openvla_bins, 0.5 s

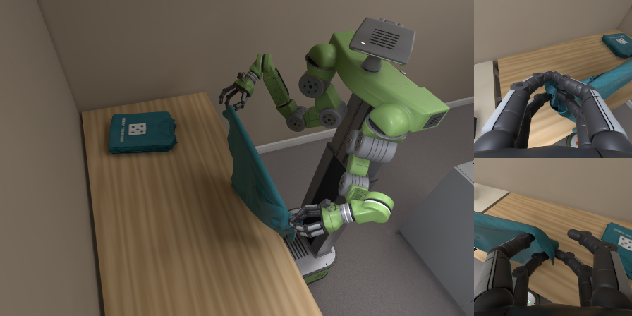R -39 -227 1395, -63 77 -6, -72 -56 41, 47, tips 18 -32 147, 18 31 147, -18 8 144, -18 -9 145. L 188 213 1024, -89 27 37, 6 -74 67, 0, tips 18 3 146, 18 -6 148, -18 -5 147, -18 11 148. Base. Camera 2100, 8 -67 -74

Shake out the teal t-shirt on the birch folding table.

100 163 151 137 136 122 94 128 128 128 128 128 128 128 128 128 128 128 128 100 162 151 127 139 118 0 128 128 128 128 128 128 128 128 128 128 128 128 128 128 128
